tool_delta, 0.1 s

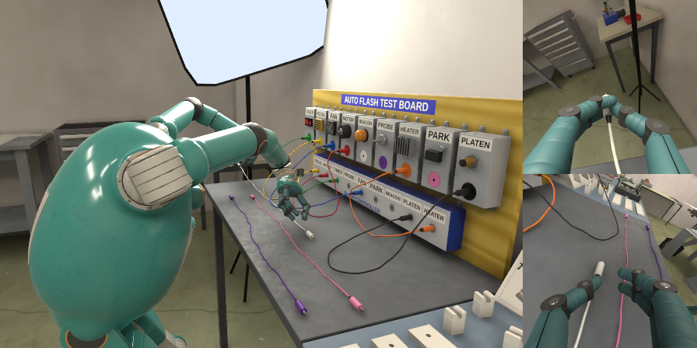R 109 407 1052, 21 53 -82, -82 -36 -44, 21, tips 0 -20 146, 12 19 146, -12 19 147. L -104 394 1697, -32 53 79, 93 35 13, 0, tips 0 8 145, 12 1 143, -12 -14 148. Base. Camera 462, 0 25 97, 100 2 0

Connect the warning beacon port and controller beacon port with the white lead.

R499499503500500500501t500500500i500500500m500500500 L511495514500500500500t500489495i500503498m500518493 B500500500
